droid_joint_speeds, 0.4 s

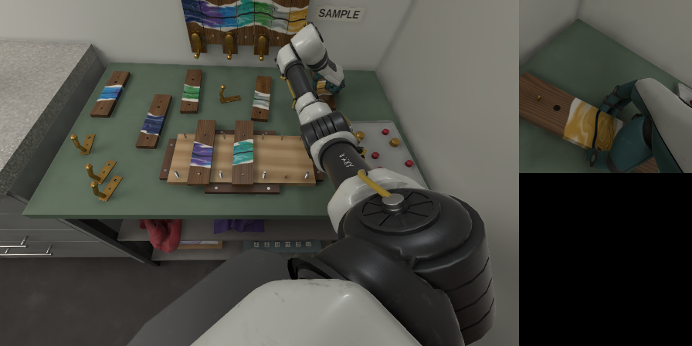R joints 49 36 46 -15 -94 103, 465 -677 16, 14 -13 -98, -60 -80 2, 49, tips 15 14 124, 23 78 125, 7 79 125, -10 40 61, -21 39 55. Torso joints 292. Base. Head -39 54. Camera 85 -51 528, 40 -36 -84, -62 -78 5

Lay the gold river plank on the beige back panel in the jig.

[-0.14, 0.03, 0.42, 0.10, -0.21, -0.25, 0.64, 0.000, 0.000, 0.000, 0.000, 0.000, 0.000, 0.000, 0.000, 0.000, 0.000, 0.001, -0.008, -0.002, 0.003, -0.006, 0.000, 0.000, 0.000, 0.000, 0.00, 0.00]
